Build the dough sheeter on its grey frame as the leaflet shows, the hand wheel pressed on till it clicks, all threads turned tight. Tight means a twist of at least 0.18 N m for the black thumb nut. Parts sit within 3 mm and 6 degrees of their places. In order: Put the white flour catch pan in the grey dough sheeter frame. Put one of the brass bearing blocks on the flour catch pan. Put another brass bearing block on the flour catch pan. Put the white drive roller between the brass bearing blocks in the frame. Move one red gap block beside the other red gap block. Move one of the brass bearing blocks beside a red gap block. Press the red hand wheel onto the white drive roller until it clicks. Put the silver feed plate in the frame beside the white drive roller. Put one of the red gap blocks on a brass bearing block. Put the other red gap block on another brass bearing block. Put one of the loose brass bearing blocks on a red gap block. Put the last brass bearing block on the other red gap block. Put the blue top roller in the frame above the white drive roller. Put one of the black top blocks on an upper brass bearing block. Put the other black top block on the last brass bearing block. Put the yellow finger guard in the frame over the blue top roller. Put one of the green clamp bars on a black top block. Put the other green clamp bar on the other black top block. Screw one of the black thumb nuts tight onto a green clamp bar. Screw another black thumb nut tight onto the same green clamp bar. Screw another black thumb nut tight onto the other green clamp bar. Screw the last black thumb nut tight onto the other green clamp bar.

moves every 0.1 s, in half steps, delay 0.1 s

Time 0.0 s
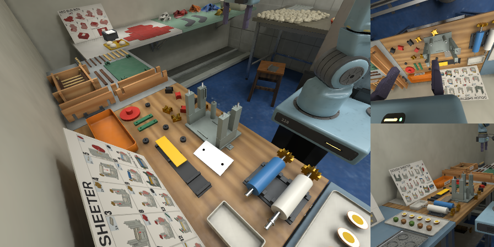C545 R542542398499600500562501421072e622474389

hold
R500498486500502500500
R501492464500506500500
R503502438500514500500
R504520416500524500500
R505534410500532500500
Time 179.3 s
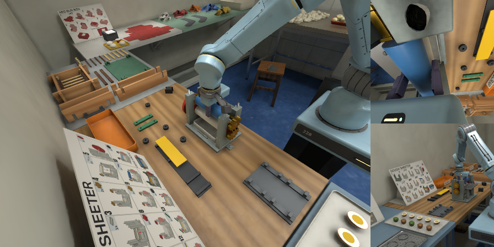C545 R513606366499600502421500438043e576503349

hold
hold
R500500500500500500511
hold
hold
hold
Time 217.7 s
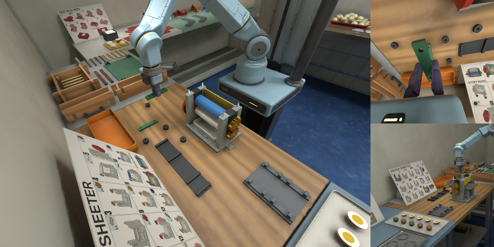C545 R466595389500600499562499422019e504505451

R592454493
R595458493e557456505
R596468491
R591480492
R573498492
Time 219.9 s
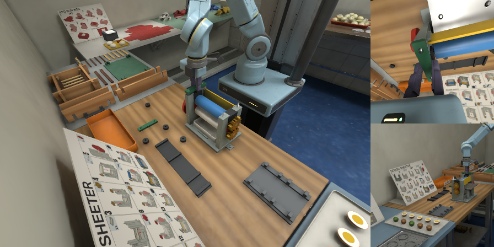C545 R504590385500600499561499421019e523490449

hold
R500502500
hold
R500504500500500500511
hold
hold
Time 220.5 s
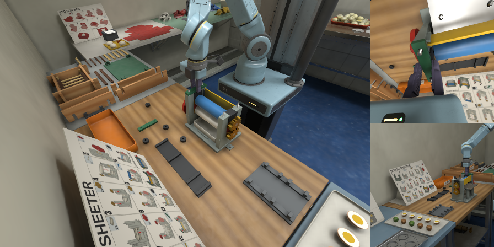C545 R504591385500600499561499421024e523490448

hold
R500498500
R501490498
R499478497
R492458497e513492514
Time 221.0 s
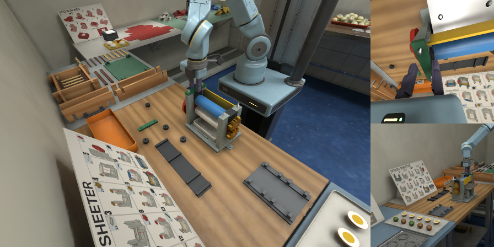C545 R504590385500600499561499421030e523490448

R478448497
R443468497
R414500494501500498504
R400526494
R402538493
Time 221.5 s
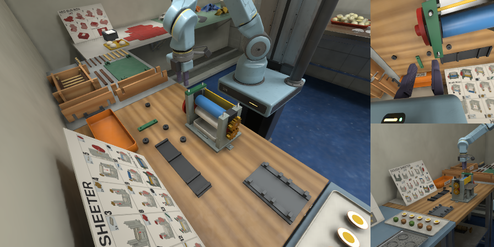C545 R490584384501600499561499421034e521492450

R410546493499502502500
R410554493e435560489
R416560495
R419566495
R426572495
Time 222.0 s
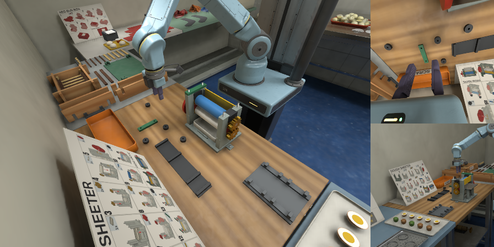C545 R465598383501600499560499420034e503507447

R433578495
R442584496
R453586497e458570483
R472576498e468558490
R487558498e480540491
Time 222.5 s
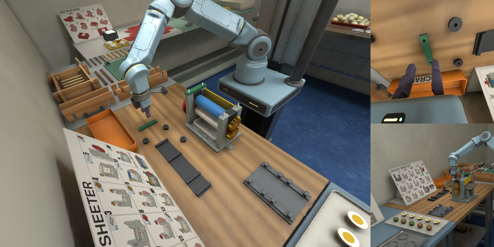C545 R449620383501600499560499420034e490526442

R497530498e490520493
R500510500
R502500501500502500500
R500500500
hold
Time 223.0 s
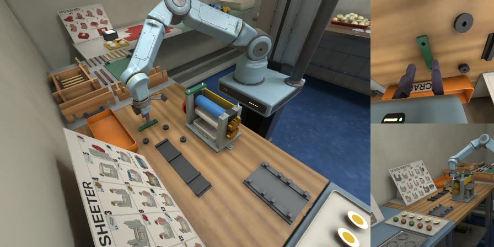C545 R448626382501600499559499420034e487531440

hold
hold
R497510498
R495522497501500503500
R498530496
R499530497
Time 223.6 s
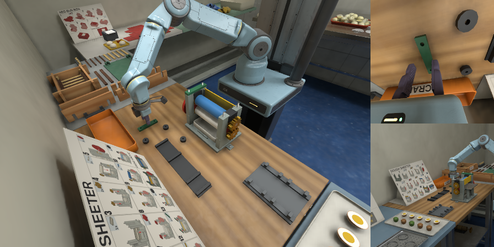C545 R448629382499600500559500419034e486533439

R497524501
R498518503
R499510502
hold
hold
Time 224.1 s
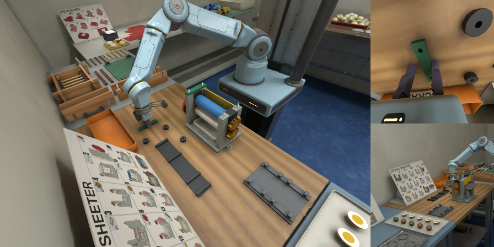C545 R447634382499600500559500419034e485536438

R500500500500500500466
hold
hold
hold
hold
hold
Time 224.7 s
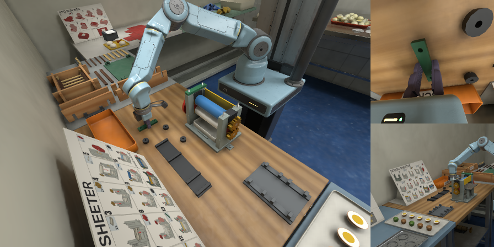C545 R447634382499600500559500419020e485536438

R500496500
R502476501
R506450499
R516424494e521454512
R530410489
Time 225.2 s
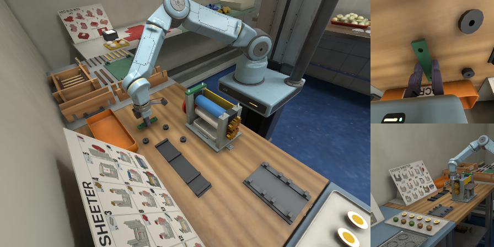C545 R448629382499600499559500419019e486533439

R544408486
R555412480
R562416477
R569420475501498498500e542444500
R574426474
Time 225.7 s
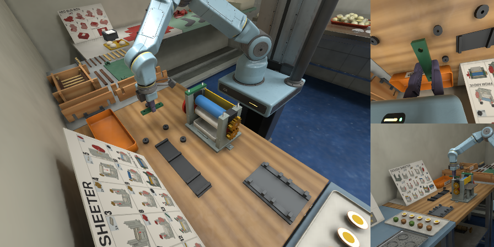C545 R460605377499600499559500419019e497515440

R577434473
R583438468
R586444467
R590450468500498500500
R593456467e544466489
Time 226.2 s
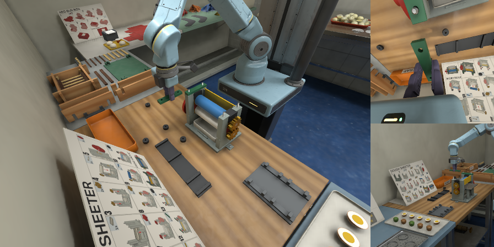C545 R482586369500600500560500420019e510501438

R594468466e539474486
R594478466e538478480
R600486465e536482476
R600494464
R598508463500498500500
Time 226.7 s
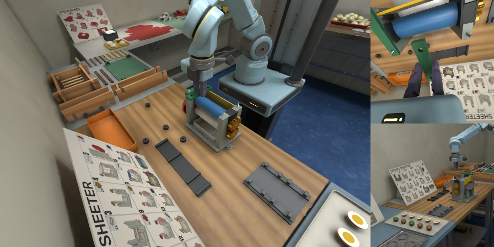C545 R509578359500600499561500420019e522494433

R590518468
R573528475
R549532483
R523522492
hold
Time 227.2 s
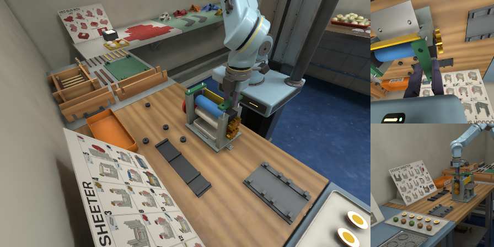C545 R531584351500600500561500421019e527493423

hold
hold
hold
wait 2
R497502501498500499500
R497506501
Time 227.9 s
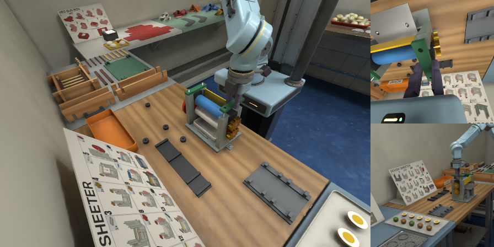C545 R532585351500600499561499421019e527494422

R499510502
R500512500
R500516500
R500522500501500498500e484512491
R500522500
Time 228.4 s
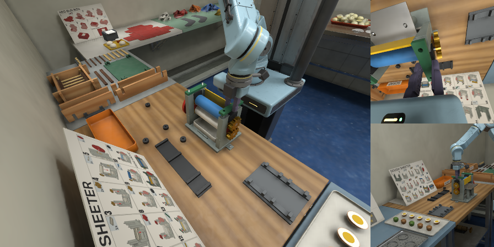C545 R531589351501600499561499421019e526495421

R500516500
R500508500
R500502500
hold
hold
R500502500500500500511
